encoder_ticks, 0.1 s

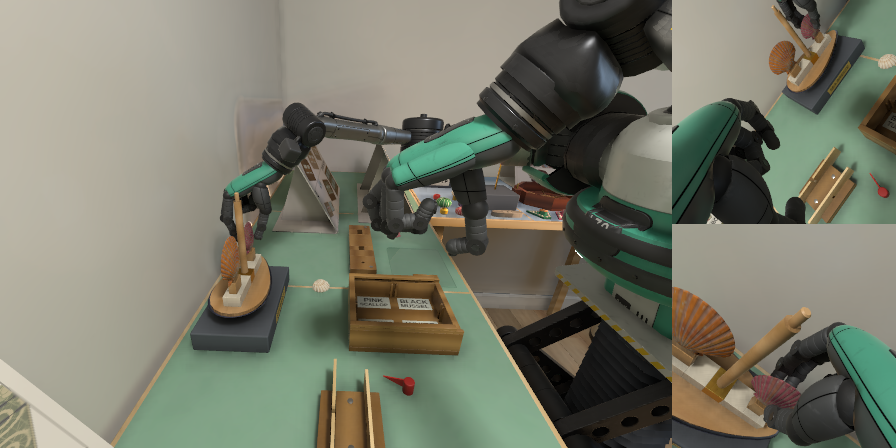R joints 94 30 -76 76 59 -70 41, 681 -105 143, 0 3 -100, 99 10 0, 17, tips 15 31 125, 23 64 126, 7 63 125, -10 41 59, -22 40 53. L joints 94 62 -56 131 81 -87 43, 430 137 253, 0 0 -100, -91 41 1, 31, tips 16 -14 110, 17 -76 108, 6 -44 74, -10 -40 66, -21 -39 59. Torso joints 198. Camera 510 427 406, 2 -91 -41, -100 -3 3
3116,2391,1188,2915,2721,1254,2520,17,15,31,125,23,64,126,7,63,125,-10,41,59,-22,40,53,3123,2753,1410,3539,2972,1059,2536,31,16,-14,110,17,-76,108,6,-44,74,-10,-40,66,-21,-39,59,198

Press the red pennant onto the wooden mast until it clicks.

3136,2398,1205,2921,2737,1227,2507,35,15,22,125,23,72,126,7,72,125,-10,41,64,-21,39,56,3073,2781,1413,3549,2993,1135,2423,26,17,-18,106,17,-73,108,6,-43,75,-10,-40,66,-21,-39,59,198
